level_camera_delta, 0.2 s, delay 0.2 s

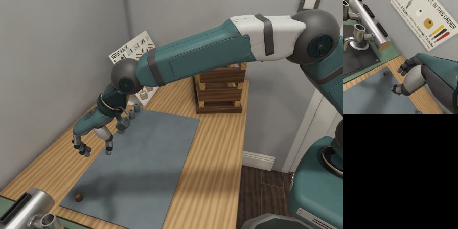R -211 416 404, 0 100 0, -100 0 0, 40, tips 15 19 124, 21 74 125, 4 74 125. Base. Camera 1403, -2 60 80, 100 3 0

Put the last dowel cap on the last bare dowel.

R476532499500500500500t500500500
